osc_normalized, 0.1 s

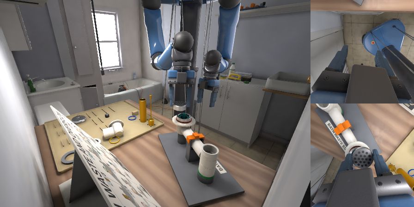R 541 51 1048, 26 5 -97, 19 -98 0, 52. L 308 154 970, 11 -3 -99, -64 -77 -5, 70. Base. Camera 1064 120 1268, -88 -28 -39, -30 95 -1

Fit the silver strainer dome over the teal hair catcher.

[-0.020, 0.035, -0.027, 0.000, 0.000, 0.000, 0.09, 0.000, 0.000, 0.000, 0.000, 0.000, 0.000, -0.49, 0.000, 0.000, 0.000]
